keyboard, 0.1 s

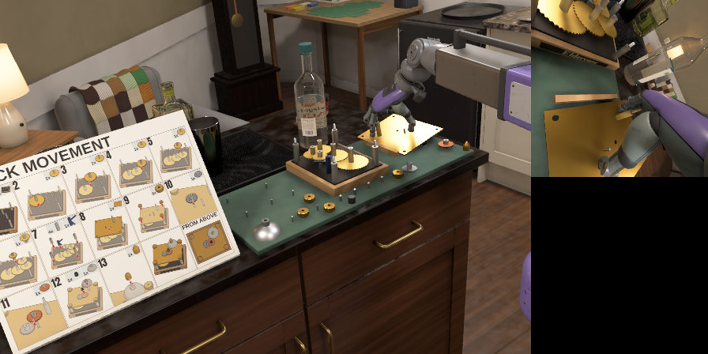R 260 558 1306, 20 95 25, -94 11 33, 83, tips 15 -2 122, 24 95 121, 6 97 123, -9 31 78, -18 32 70. Base. Camera 599, -5 45 89, 99 12 0

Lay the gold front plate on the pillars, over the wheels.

> x16 thumb 0 4 0 middle 0 -1 0
